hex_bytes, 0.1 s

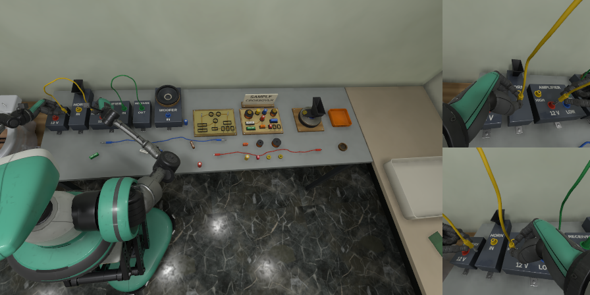R -539 1051 673, -72 69 6, 7 -2 100, 1, tips 15 36 124, 16 57 126, 7 45 63, -10 43 56, -22 42 51. L -688 1052 658, 70 69 20, 28 -1 -96, 0, tips 15 -37 124, 16 -59 125, 7 -44 63, -10 -43 56, -22 -42 51. Base. Camera 2003, 9 90 42, 99 -10 0

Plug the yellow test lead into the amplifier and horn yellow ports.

81A89783D7EE7E87F4FFF8008197F38017F07F180080080080080080080080080082576E8487F87E380CFFF8017E77F380C80E7F3800800800800800800800800800800800800
